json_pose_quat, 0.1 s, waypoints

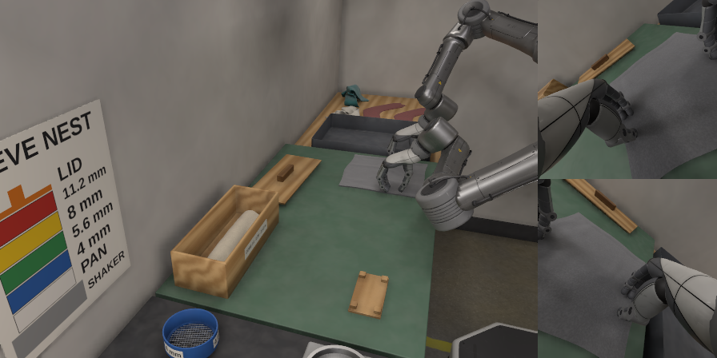R 538 -276 18, 0 0 -100, 100 -1 0, 25, tips 15 30 135, 25 71 136, 7 71 135, -11 71 131. L 538 -67 17, 0 0 -100, -100 1 0, 25, tips 15 -29 134, 25 -71 135, 7 -71 135, -11 -71 131. Base. Camera 435 1297 710, 33 -83 -45, -93 -36 -2
{"right": {"position": [0.538, -0.276, 0.018], "rotation": [0.000, -0.709, -0.705, -0.002], "gripper": 0.025, "thumb": [0.015, 0.030, 0.135], "index": [0.025, 0.071, 0.136], "middle": [0.007, 0.071, 0.135], "ring": [-0.011, 0.071, 0.131]}, "left": {"position": [0.538, -0.067, 0.017], "rotation": [0.001, -0.704, 0.710, -0.002], "gripper": 0.025, "thumb": [0.015, -0.029, 0.134], "index": [0.025, -0.071, 0.135], "middle": [0.007, -0.071, 0.135], "ring": [-0.011, -0.071, 0.131]}, "base": [0.000, 0.000, 0.000]}

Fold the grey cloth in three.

{"right": {"position": [0.539, -0.277, 0.013], "rotation": [-0.002, -0.713, -0.701, -0.001], "gripper": 0.018, "thumb": [0.016, 0.034, 0.134], "index": [0.025, 0.068, 0.136], "middle": [0.006, 0.067, 0.136], "ring": [-0.011, 0.068, 0.131]}, "left": {"position": [0.540, -0.067, 0.013], "rotation": [0.003, -0.703, 0.711, -0.004], "gripper": 0.020, "thumb": [0.016, -0.033, 0.134], "index": [0.025, -0.067, 0.135], "middle": [0.007, -0.068, 0.135], "ring": [-0.011, -0.069, 0.131]}}
